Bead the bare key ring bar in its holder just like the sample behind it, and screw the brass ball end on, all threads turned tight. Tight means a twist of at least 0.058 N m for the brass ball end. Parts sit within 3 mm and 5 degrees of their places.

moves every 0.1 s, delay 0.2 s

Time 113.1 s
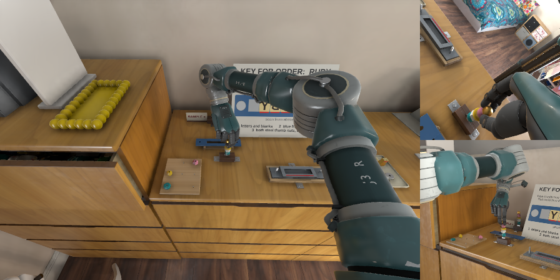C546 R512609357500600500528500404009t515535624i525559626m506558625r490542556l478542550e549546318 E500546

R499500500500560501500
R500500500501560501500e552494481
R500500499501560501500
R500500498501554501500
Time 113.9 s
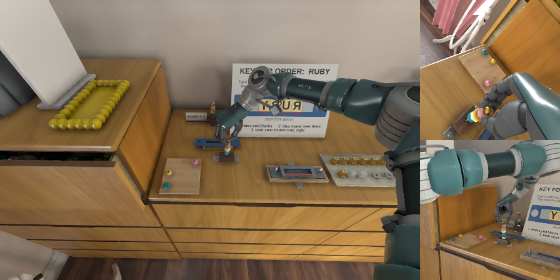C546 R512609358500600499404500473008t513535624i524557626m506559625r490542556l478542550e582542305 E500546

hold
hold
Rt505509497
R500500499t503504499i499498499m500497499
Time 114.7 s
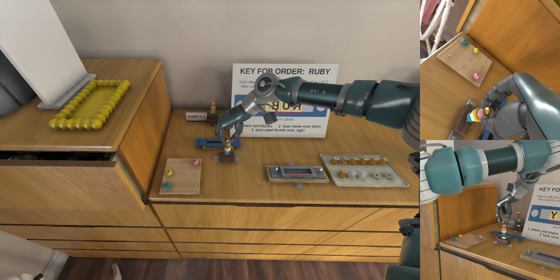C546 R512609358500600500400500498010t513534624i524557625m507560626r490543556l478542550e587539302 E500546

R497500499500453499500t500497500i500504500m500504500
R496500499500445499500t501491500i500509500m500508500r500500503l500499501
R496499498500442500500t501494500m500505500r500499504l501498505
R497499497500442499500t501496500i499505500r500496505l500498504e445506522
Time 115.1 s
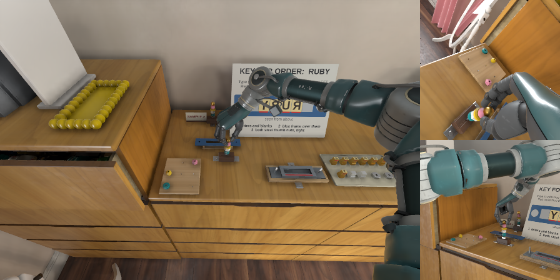C546 R512609358500600500414500449016t513531624i525561626m506564625r490543556l478542550e574545310 E500546

R498499496500442499500r500498505l501498506
R498499497500443499500r500500504
R498499497500443499500r500501503l501500504
R498499497500443498500r500500502l500500502
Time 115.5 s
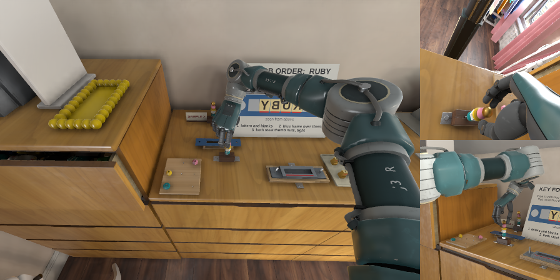C546 R512609358499600500476500403027t514526624i524568626m506568626r490540562l479539556e556547317 E500546

R499499497501442498500r500500502
R499499498500442498500r500499501l500500501e485486499
R500499498500442499500
R500499498500443499500
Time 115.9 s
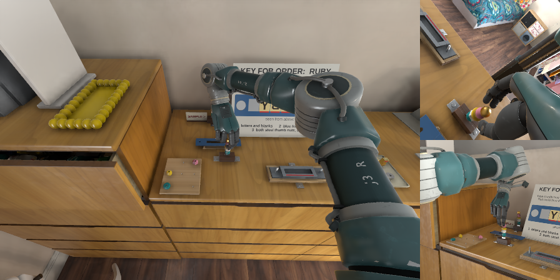C546 R512609357499600500542500409027t514526624i524568626m506568626r490541565l479539559e548545318 E500546

R500499498501443499500
R500499498501443499500e515479493
R499499498500443499500
R499499498499444499500
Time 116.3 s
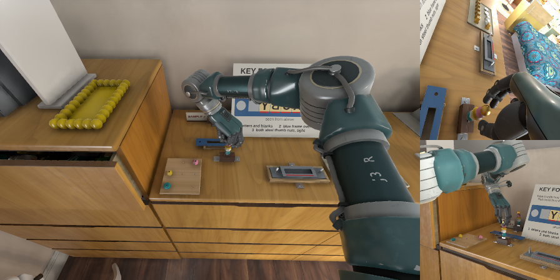C546 R512609357500600500594500467027t514526624i524568626m506568626r490540566l479539560e549538316 E500546

R499499498500444500500
R500499499500444500500
R501499499500443500500e541491483
R500500499500443500500
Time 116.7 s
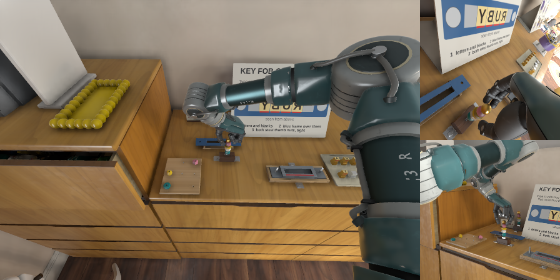C546 R512609357500600500590500543027t514526624i524568626m506568626r490540566l479539560e559530313 E500546

R500500499500444500500
R500500499500444500500e546502475
R500499500500445500500
R499499500501449501500
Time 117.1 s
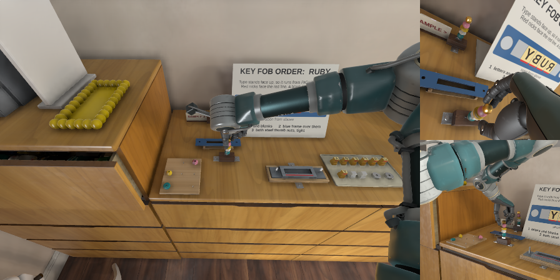C546 R512609357501600499533500594027t514526624i524568626m506568626r490540566l479539560e576528305 E500546

R500500500500455501500e522500483
R500499501500462501500
R499498502501472501500
R499499501501483501500
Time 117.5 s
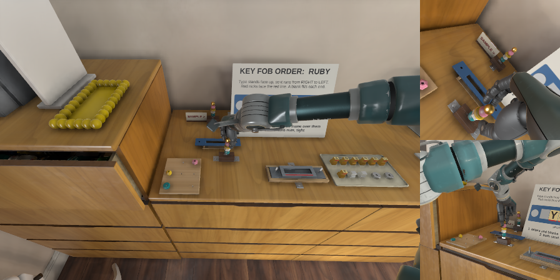C546 R512609357501600500457501590027t514526624i524568626m506568626r490540566l479539560e589528296 E500546

R500499500500492501500
R499499499
hold
hold
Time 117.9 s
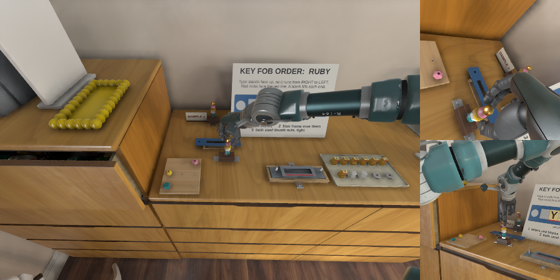C546 R512609358500600500438500578027t514526624i524568626m506568626r490540566l479539560e591529295 E500546

R499500500
R499501500500500499500
R499500500
hold
hold
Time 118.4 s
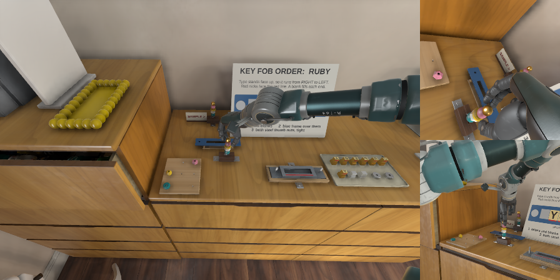C546 R512609358500600500438500578027t514526624i524568626m506568626r490540566l479539560e590529295 E500546

hold
Rt501503500i500497500m500497500
Rt501508500i500491500m500494500
Rt501510500i500494500
Rt500504500i500494500m500494500
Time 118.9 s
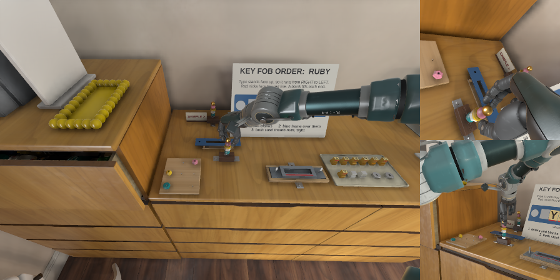C546 R512609358500600500438500578024t515527624i524566626m506566626r490540566l479539560e590529295 E500546

Rt500504500i500496500m500494500
Rt500503499i500496499m500498499
Rt501513496i499493497m499496497r500501498l500500498
Rt502519493i498491496m499494496r500500497l501500497
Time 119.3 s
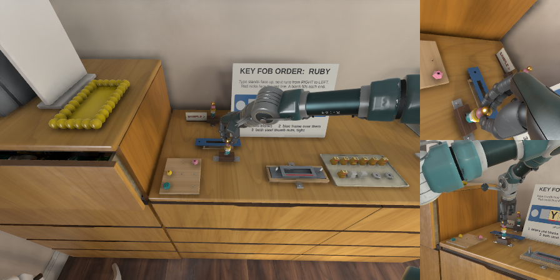C546 R512609358500600500438500578011t515533625i524560626m506558625r490540566l479539560e590529295 E500546

R499500499500502500500t502515494m500495497e502504500
R498500497500513500500t502516494i498488496m500495498r500500497l501501497e504510501
R498500496500525500500t501512496m500498500r500500497
R499500496500532500500t502510497i498489497m500499500l500500498
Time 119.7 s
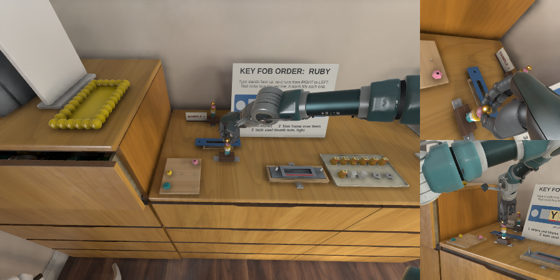C546 R512609358500600500440500580007t515537623i524561626m506556623r490540563l479539557e590529295 E500546

R498500497500533500500t503512496i497489496m500498499r500500497l500500498
R498500497500534500500t505514496m500497499l500500498
R498500498500534500500t506515495r500501497l500501498
R498500498500534500500t507514496l500501498
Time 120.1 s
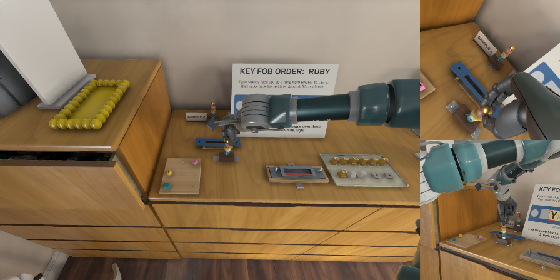C546 R512609358500600500478500598007t512536623i524559625m506557623r491540559l479540554e588531298 E500546

R498500498500534500500t507513496i498490497r499501498
R498500498500534499500
R498500498499533499500t508511496i498491497m500497499r499501499l500501499
R498500498499533500500t508510497m500498499r500502499e471498514
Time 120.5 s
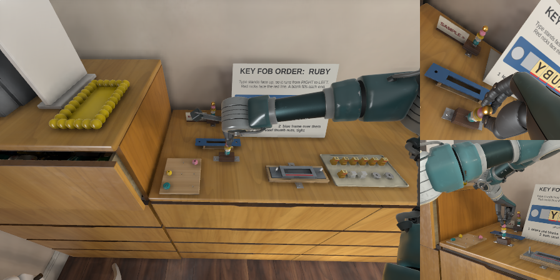C546 R512609357499600500525500597006t512537623i524560625m506557624r490541557l479541552e580531303 E500546

R498500498500534500500t508510497i498492497
R498500498500534500500t508510497
R498500498500534500500t509510497
R498500499500534500500i498491497e472502510
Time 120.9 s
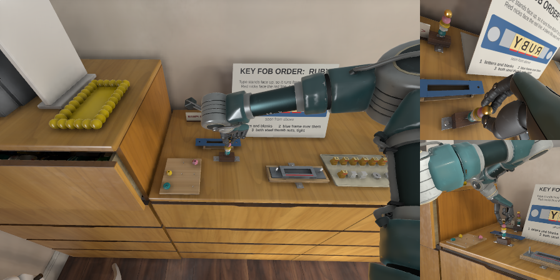C546 R512609357500600500566500575008t513536624i524559625m506558624r490543556l478542551e569530309 E500546

R498500499500534499500t504511496i498491497
R498499499499533500500t502508498i498492498m500499500
R498500499499532500500i498493498
R499500499500528500500t504510497m500495498
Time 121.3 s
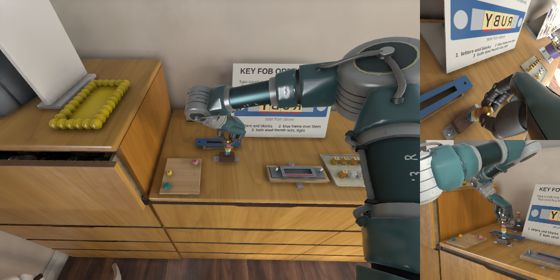C546 R512609357500600500593500537008t516536624i524559625m506558624r490543556l478542551e559531313 E500546

R498500499500522500500t504509498m500496499
R498500499500513500500t504508498i498494498
R498500500t505509497m500496498
Rt505510497
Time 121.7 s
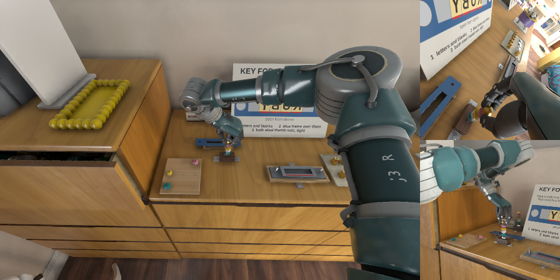C546 R512609357500600500600500503009t515535624i524558625m506559625r490543556l478542551e553535315 E500546

R499500499m500494498
Rm500494498
hold
hold
Rt500505498i500498499m500497499
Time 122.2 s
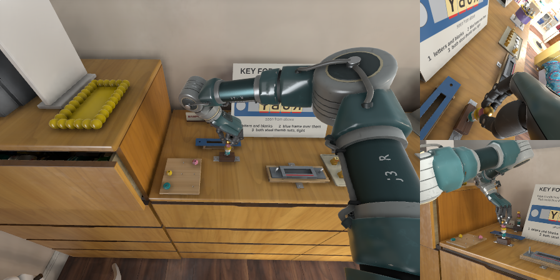C546 R512609357500600500600500501009t517535624i523558625m506560625r490543556l478542551e552535316 E500546

R499500499500499500500t497499500i500501500m500501500
R499500500t497498500i500502500
R500499500500498500500t498498500i500503500m500502500
R500498499t499498500i500503500m500502500
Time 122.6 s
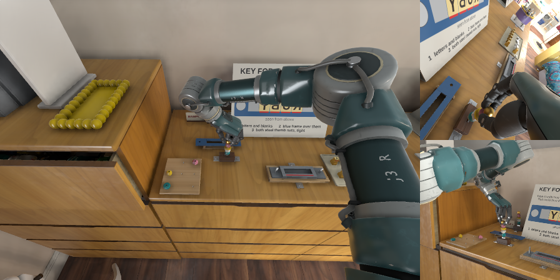C546 R512609357500600499600500502010t518534624i524558625m506560625r490543556l478542551e552535316 E500546

R500496499500498500500t499497500i500504500m500503500
R499491499t499492500i500509500m500508500r500499504l501498502
R499486499t499487500i500514500m500513500l501497503e498490498
R498478498t499488500r500498507l500498505e498482495
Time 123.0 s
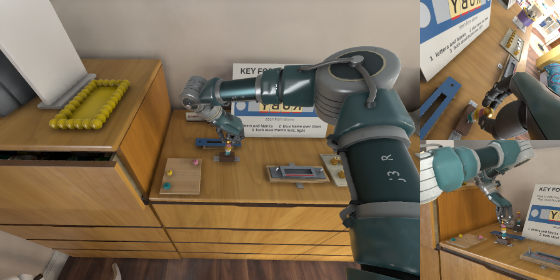C546 R512608358500600499600500504016t516531624i523562625m506563625r490543556l478542551e553535315 E500546

R498473495m500506500e496475493
R498469486r500500503l500500502e500471490
R498471475r500500502l501500502e502467486
R498476465r500500502e506471486
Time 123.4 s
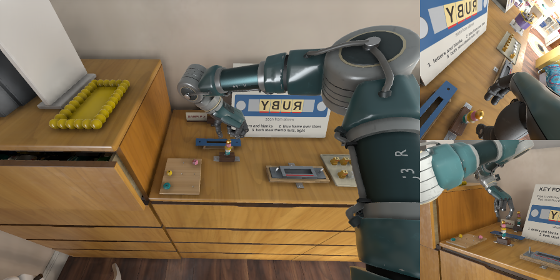C546 R512600357500600499600500504041t515519624i523575625m506575625r490541563l478539556e552528313 E500546

R498482460l500500502e509479488
R498486458r500500502l500500502e509481488
R497488459e503476485
R497489464e501478486
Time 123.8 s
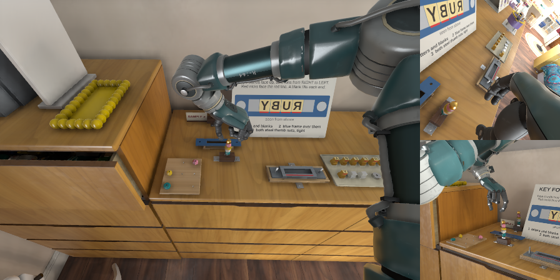C546 R512591343500600500600500504042t515518624i523575625m506575625r490541565l479539558e555516308 E500546

R497491471e502486490
R498495484
R499498494
hold
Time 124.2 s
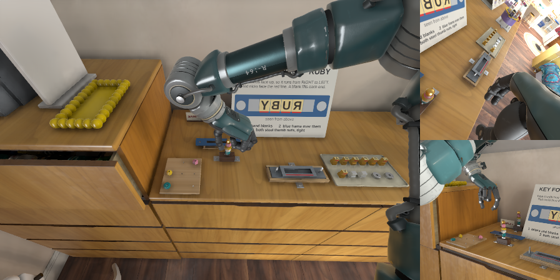C546 R512586330500600500600500504042t515518624i523575625m506575625r490541566l479539559e556508303 E500546

hold
hold
hold
hold
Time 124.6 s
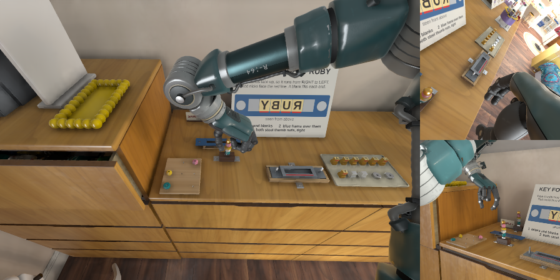C546 R512587330500600499600500504042t515518624i523575625m506575625r490541566l479539559e556508302 E500546

hold
hold
hold
hold
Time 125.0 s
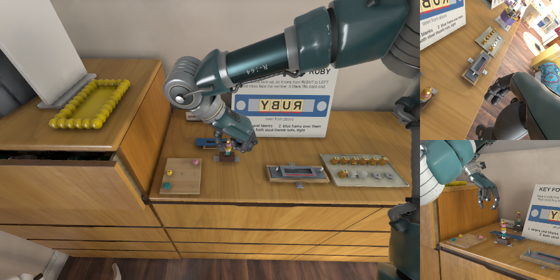C546 R512587330500600499600500504042t515518624i523575625m506575625r490541566l479539559e556508302 E500546

hold
hold
hold
hold
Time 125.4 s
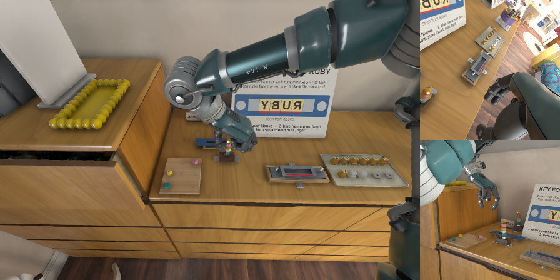C546 R512587330500600499600500504042t515518624i523575625m506575625r490541566l479539559e556508302 E500546

done
